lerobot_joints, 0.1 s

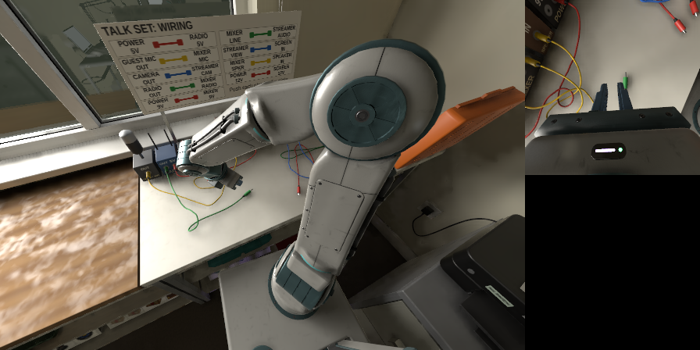R joints 56 10 95 131 -46 62 123, 392 90 74, 28 -41 -87, -83 -56 -1, 17. Torso joints 318. Base. Camera -3 126 547, 62 -21 -75, -32 -95 0
{"j1.pos": 55.8, "j2.pos": 9.9, "j3.pos": 95.2, "j4.pos": 131.4, "j5.pos": -46.3, "j6.pos": 62.0, "j7.pos": 123.1, "grip.pos": 16, "t1.pos": 318.4, "forward.pos": 0.0, "left.pos": 0.0, "turn_left.pos": 0.0}

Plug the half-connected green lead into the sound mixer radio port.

{"j1.pos": 64.4, "j2.pos": 12.1, "j3.pos": 102.7, "j4.pos": 133.3, "j5.pos": -46.6, "j6.pos": 65.0, "j7.pos": 127.9, "grip.pos": 16, "t1.pos": 319.0, "forward.pos": -0.1, "left.pos": 0.0, "turn_left.pos": 0.0}
